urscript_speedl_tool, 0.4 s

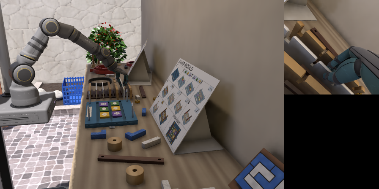R -121 430 1475, 0 100 0, 98 0 18, 1, tips 12 32 105, 18 46 106, 4 46 105. Base. Camera 490, 0 32 95, 100 0 0

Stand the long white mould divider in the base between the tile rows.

speedl(in_tool([-0.004, -0.001, -0.084, 0.00, 0.00, 0.00]), a=5)
rq_move(254)
set_thumb([0.000, 0.000, 0.000])
set_index([0.000, 0.000, 0.000])
set_middle([0.000, 0.000, 0.000])
set_base([0.000, 0.000, 0.000])
